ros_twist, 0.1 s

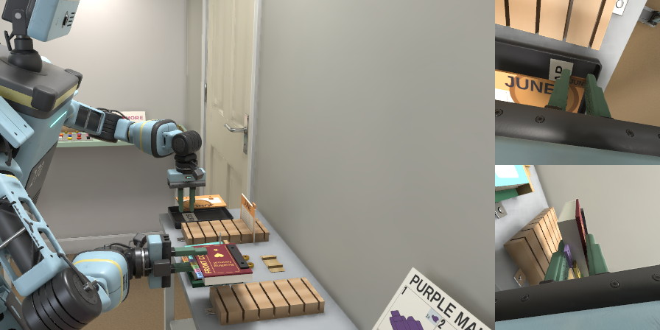R 469 -100 114, 99 15 -1, 1 0 100, 23. L 444 363 66, 0 0 -100, -98 -17 0, 22. Base. Camera 411 -1245 665, 13 95 -27, 99 -12 4

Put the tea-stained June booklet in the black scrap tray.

right_twist: {linear: {x: 0.000, y: 0.000, z: 0.000}, angular: {x: 0.00, y: 0.00, z: 0.00}}
right_gripper: {position: 0.000}
left_twist: {linear: {x: 0.001, y: 0.001, z: -0.086}, angular: {x: 0.00, y: 0.00, z: 0.00}}
left_gripper: {position: 0.000}
cmd_vel: {linear: {x: 0.000, y: 0.000}, angular: {z: 0.00}}
